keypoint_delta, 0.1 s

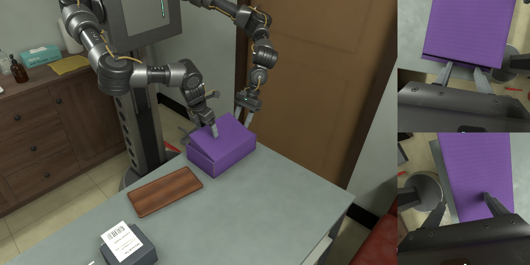R -2 708 938, 22 97 14, 67 -5 -74, 91. L 146 739 1020, -32 90 -29, -67 0 74, 50. Base. Camera 1609, -3 61 79, 100 5 0

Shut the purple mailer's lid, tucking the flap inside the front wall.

R497512503496499506502501499 L500502500501501500501500500
